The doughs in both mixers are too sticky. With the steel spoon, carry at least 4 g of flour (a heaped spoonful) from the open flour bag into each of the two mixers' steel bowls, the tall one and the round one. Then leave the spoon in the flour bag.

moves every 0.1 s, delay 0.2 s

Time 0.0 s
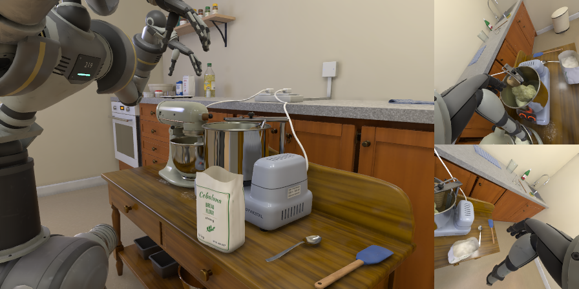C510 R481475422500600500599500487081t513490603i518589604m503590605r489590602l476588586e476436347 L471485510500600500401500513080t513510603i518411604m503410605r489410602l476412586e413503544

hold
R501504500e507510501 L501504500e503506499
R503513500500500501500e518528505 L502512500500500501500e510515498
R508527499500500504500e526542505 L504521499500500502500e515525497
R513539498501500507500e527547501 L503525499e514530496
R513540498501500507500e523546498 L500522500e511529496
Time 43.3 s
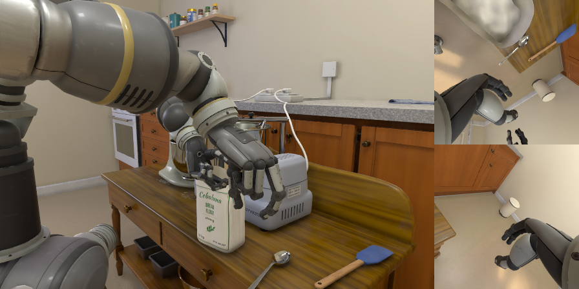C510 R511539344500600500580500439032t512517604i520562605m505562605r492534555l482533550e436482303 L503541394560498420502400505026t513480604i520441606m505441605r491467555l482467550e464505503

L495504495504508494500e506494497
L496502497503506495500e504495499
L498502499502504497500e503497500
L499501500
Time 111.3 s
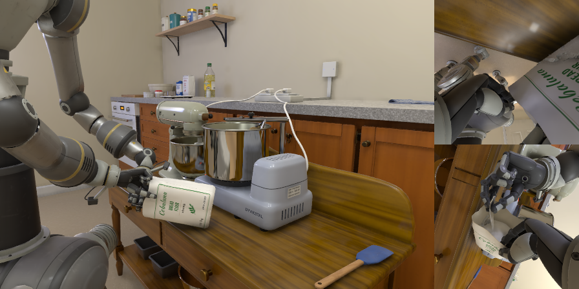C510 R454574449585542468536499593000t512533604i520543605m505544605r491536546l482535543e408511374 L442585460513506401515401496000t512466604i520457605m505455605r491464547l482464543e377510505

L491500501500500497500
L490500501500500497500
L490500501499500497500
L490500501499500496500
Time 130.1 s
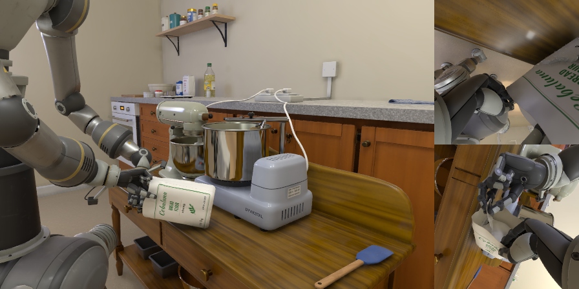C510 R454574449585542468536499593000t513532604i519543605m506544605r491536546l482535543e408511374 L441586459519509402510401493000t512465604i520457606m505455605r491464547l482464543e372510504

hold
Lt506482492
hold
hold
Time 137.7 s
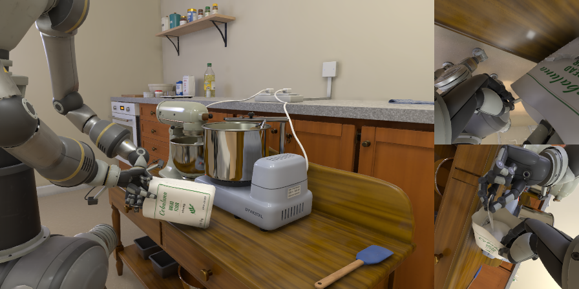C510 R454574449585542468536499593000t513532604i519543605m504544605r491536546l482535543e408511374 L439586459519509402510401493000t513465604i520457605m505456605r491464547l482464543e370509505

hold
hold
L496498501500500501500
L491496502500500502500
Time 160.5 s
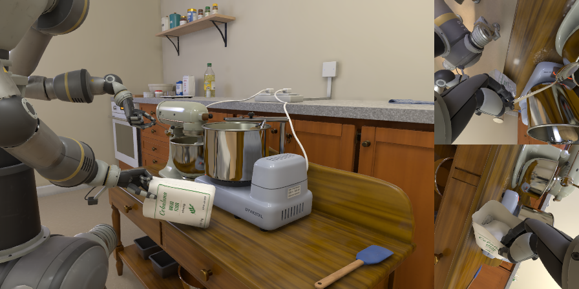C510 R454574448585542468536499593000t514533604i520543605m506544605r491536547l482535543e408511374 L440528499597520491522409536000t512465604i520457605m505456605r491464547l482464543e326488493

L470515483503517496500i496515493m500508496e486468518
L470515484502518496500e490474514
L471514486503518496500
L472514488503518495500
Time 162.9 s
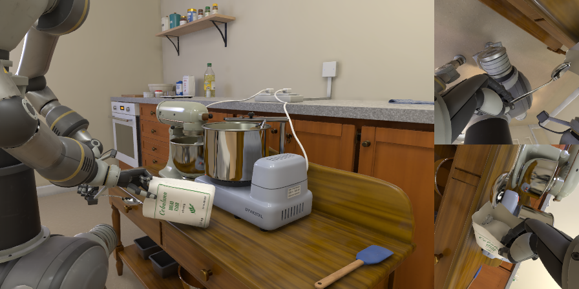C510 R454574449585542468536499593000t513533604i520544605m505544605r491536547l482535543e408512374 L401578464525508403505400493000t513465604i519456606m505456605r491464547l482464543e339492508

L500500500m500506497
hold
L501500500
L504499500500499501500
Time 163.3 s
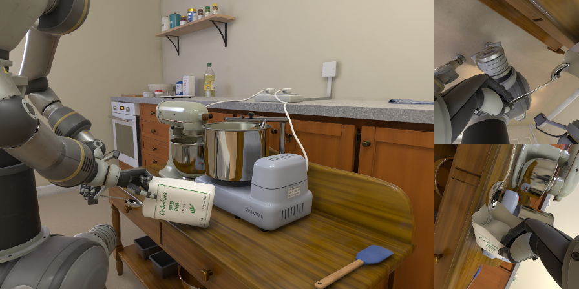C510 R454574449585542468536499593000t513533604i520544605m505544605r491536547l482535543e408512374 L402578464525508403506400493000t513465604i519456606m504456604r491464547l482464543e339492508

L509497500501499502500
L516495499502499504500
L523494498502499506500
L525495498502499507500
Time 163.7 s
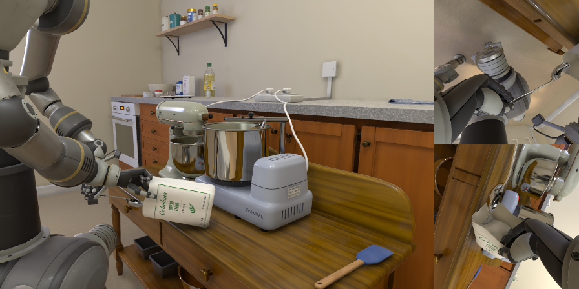C510 R454574449585542468536499593000t513533604i520544605m505544605r491536547l482535543e408512374 L405578464525510404508401492000t513465604i519456606m505456605r491464547l482464543e341493509

L525497497501499508500
Rt504518492 L525500497501499509500
L524501497501500509500
L522502498501500507500
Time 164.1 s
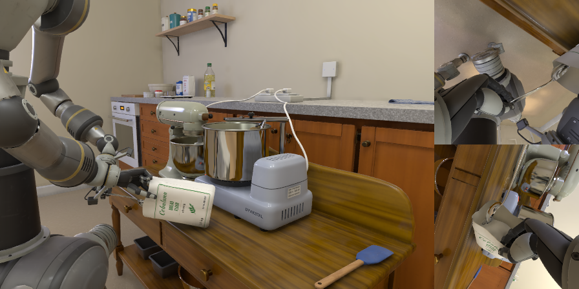C510 R454574449585542468536499593000t513533604i520544605m505544605r491536547l482535543e408512374 L416576463525515404520402490000t513465604i519456606m505456605r491464547l482464543e350496513

L521503498501500505500
L519504498500500503500t501479490
L518505498500500502500
L517506498
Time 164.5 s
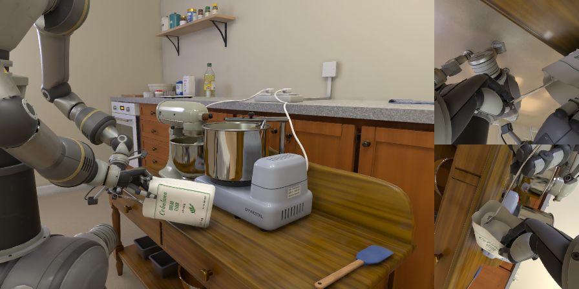C510 R454574448585542468536499593000t513533604i520543605m505545605r491536547l482535543e408512374 L425577462524519405529405489000t513465604i519456606m505456605r491464547l482464543e359500514

L517505498
L515506498500500499500
L513508498500500498500
L512509498500500496500
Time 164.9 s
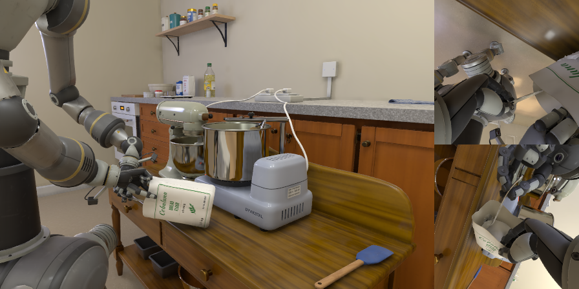C510 R454574449585542468536499593000t513533604i520543605m505545605r491536547l482535543e408512374 L432580461524519405530405489000t512465604i519456606m505456605r491464547l482464543e366504512

L511510499499500495500
L510510499499500494500
L508509500500500493500
L505506500500499492500
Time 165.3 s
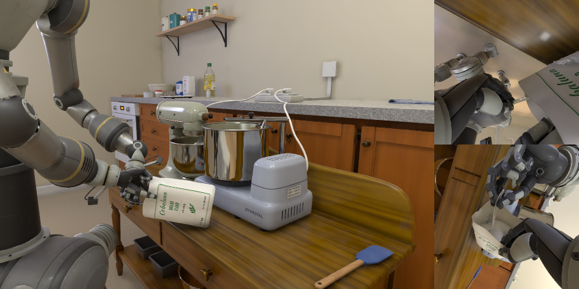C510 R454574449585542468536499593000t513533604i520543605m505545605r491536547l482535543e408512374 L437584460524516404525404490000t511465604i519457605m505455605r491464547l482464543e369507509

L501504500499499492500t504480491m500509496
L497502500499500492500
L494500500499500492500
L493500501499500492500
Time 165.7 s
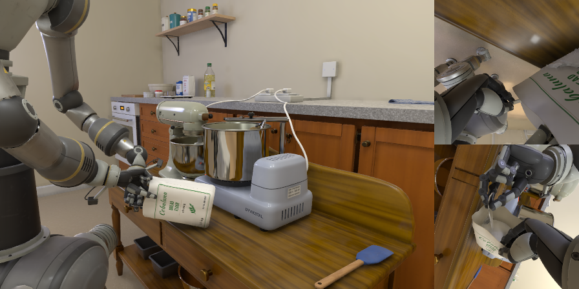C510 R454574449585542468536499593000t513533604i520543605m505545605r491536547l482535543e408512374 L439586460527512404513401491000t511465604i519457605m505455605r491464547l482464543e368508506

L493499501499500493500
L493499501500500494500
L492499501500500495500e489499493
L491499501499500495500e489499493
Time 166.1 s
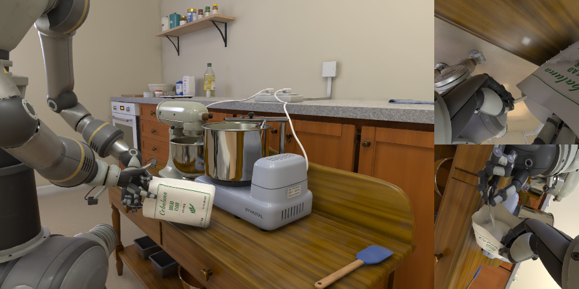C510 R454574449585542468536499593000t513533604i520543605m505545605r491536547l482535543e408512374 L436586460527508404502400492000t512465604i519457606m505456605r491464547l482464543e363507505

L491499501499500495500
L490499501499500496500
L488499501500500496500
L486499502500500496500
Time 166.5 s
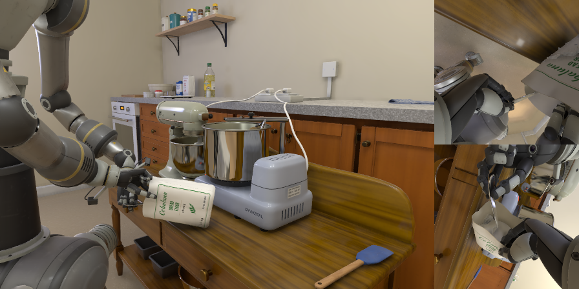C510 R454574449585542468536499593000t513533604i520543605m505545605r491536547l482535543e408511374 L432585461528505404495400493000t512465604i519457606m505456605r491464547l482464543e359506503

L483499502499500497500
L482499502499500498500m499509495
L480499502500500498500
L480499503500500497500
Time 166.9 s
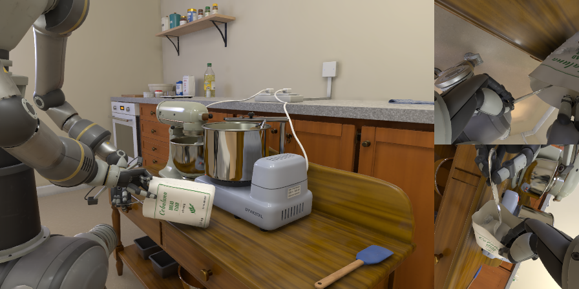C510 R454574449585542468536499593000t513533604i520543605m505545605r491536547l482535543e408511374 L426585462528503404491401494000t512465604i519457606m505456605r491464547l482464543e353504502

L481500503
L482500503499500498500
L482499502500500498500
L486499502500500498500
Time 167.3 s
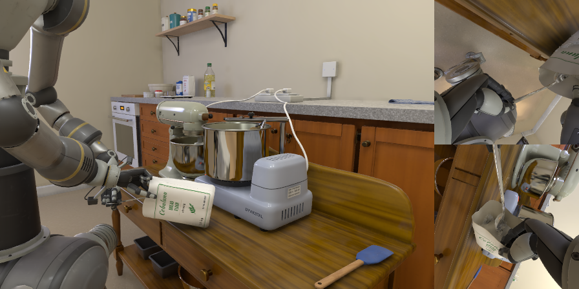C510 R454574449585542468536499593000t513533604i520543605m505545605r491536547l482535543e408511374 L417585463528502404487401494000t512465604i519457606m505456605r491464547l482464543e348502501

L491500501
Rt504517492m500493496
L499500500
hold
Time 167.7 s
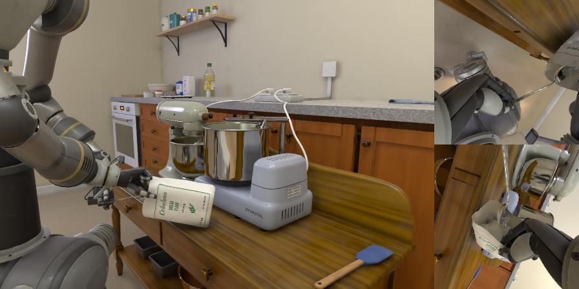C510 R454574449585542468536499593000t513533604i520543605m505545605r491536547l482535543e408511374 L412584464528502404485401494000t512465604i519457606m505456605r491464547l482464543e345500500

hold
hold
hold
L496500500
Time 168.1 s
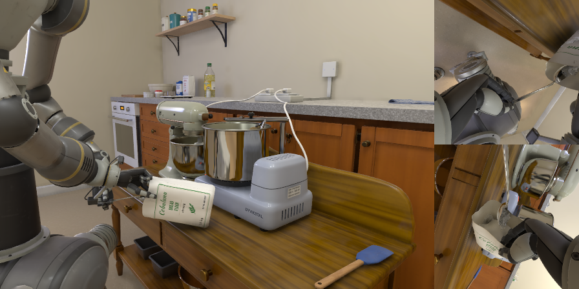C510 R454574449585542468536499593000t513533604i520543605m505544605r491536547l482535543e408511374 L412584464528502404485401494000t512465604i519457606m505456605r491464547l482464543e345500500

L491500500
L484500501
L479500502500500501500
L478497504
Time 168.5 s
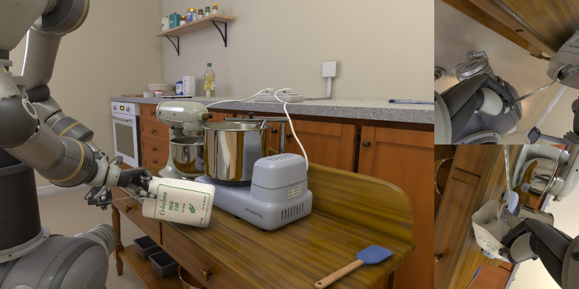C510 R454574449585542468536499593000t513533604i520543605m505544605r491536547l482535543e408511374 L409584464528502404486401494000t512465604i519457606m505456605r491464547l482464543e343499500

L479492506500499500500
L482484509500498500500e480484499
L486479512500497499500
L494474512500497499500
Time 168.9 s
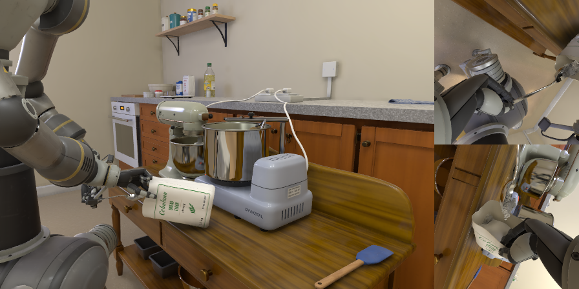C510 R454574449585542468536499593000t513533604i520543605m505544605r491536547l482535543e408511374 L400582466529502404487401494000t512466604i519457606m505456605r491464547l482464543e336494500

L503472510500496499500
Rm500494498 L513469508499495499500
L520467507499494499500
L524466507500494500500
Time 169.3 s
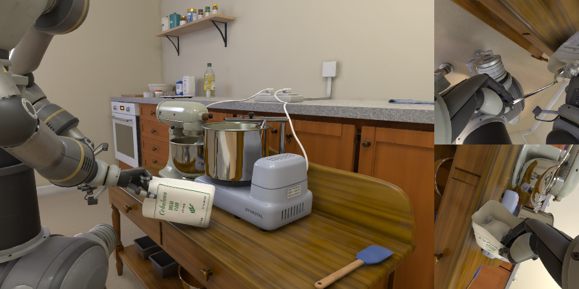C510 R454574449585542468536499593000t513533604i520543605m505544605r491536547l482535543e408511374 L399571471534502406486401493000t512466604i519457606m505456605r491464547l482464543e329486503

L524467506500494500500
L524467506500494499500
L524466506500494499500
L525466506500494499500
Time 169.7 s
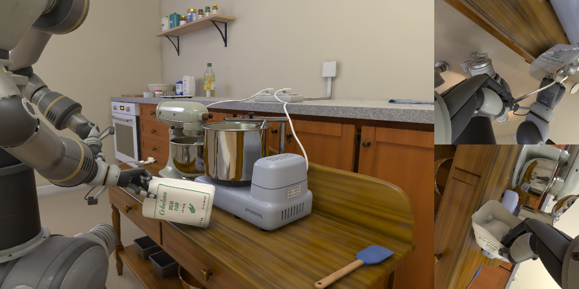C510 R454574449585542468536499593000t513533604i520543605m506544605r491536547l482535543e408511374 L409556474543502410486401492000t512466604i519457606m505456605r491464547l482464543e327480508

L525467506499494499500e501493508
L525467507499494499500
L526468507500494500500
L531473507500493500500
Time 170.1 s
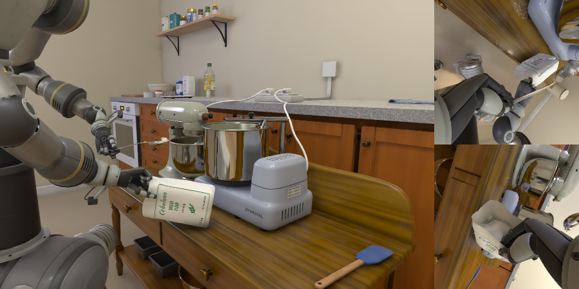C510 R454574449585542468536499593000t513533604i520543605m506544605r491536547l482535543e408511374 L420541477550501414486401491000t512466604i519457606m505456605r491464547l482464543e328475513

L536478509500492499500
L540482510500491499500
L541484510500491500500
L541488511500492500500
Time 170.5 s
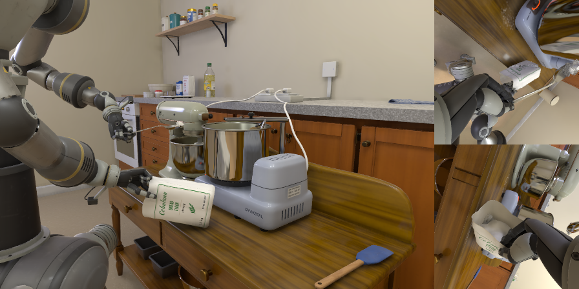C510 R454574449585542468536499593000t513533604i520543605m506544605r491536547l482535543e408511374 L435530480560501420487401489000t512466604i519457606m505456605r491464547l482464543e334477519

L539492511499494501500
L536496512499496501500
L533499512500498502500
L529499510499499504500
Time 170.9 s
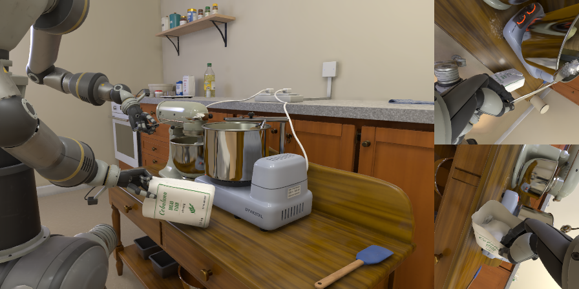C510 R454574449585542468536499593000t513533604i520543605m506544605r491536547l482535543e408511374 L452526485567501426489401489000t512466604i519457606m505456605r491464547l482464543e345484523

L524497508498500506500
Rt504517493m498493496 L516492506497500510500
L508487503495500514500
L504483502494500516500
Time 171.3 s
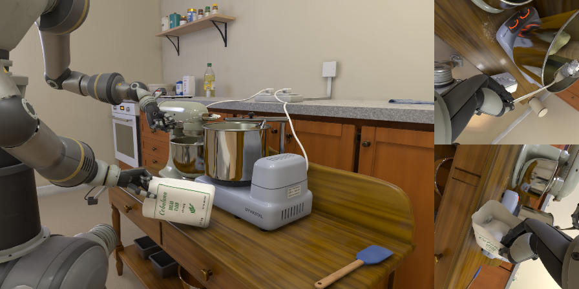C510 R454574449585542468536499593000t513533604i520543605m506544605r491536547l482535543e408511374 L464525489568504427496400491000t512466604i519457606m505456605r491464547l482464543e357485529

L504482502494500516500
L506483502494500517500
L507483502493500517500
L508484502493501517500
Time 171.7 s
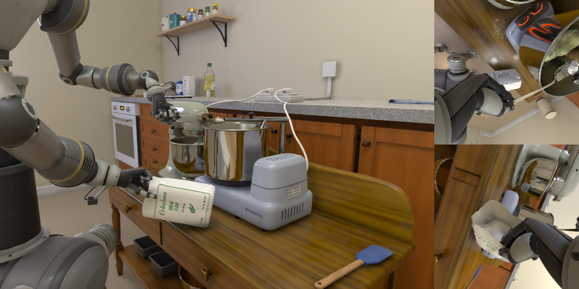C510 R454574449585542468536499593000t513532604i520543605m504544605r491536547l482535543e408511374 L466518490566514426520402499000t512466604i519457606m505456605r491464547l482464543e366480537

L509484503494501517500
L511484504494500517500
L512485504494500517500
L513486504494500517500
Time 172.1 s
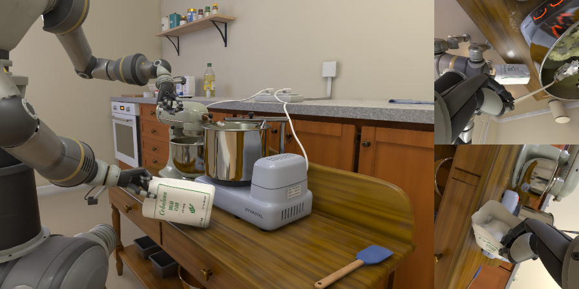C510 R454574449585542468536499593000t513532604i520543605m504544605r491536547l482535543e408511374 L470511491561524424545411508000t512466604i519457606m505456605r491464547l482464543e379473543

L513486505494500517500
L514487505493500517500e532487504
L515489505493500517500e533490501
L517490506494500517500e533494498
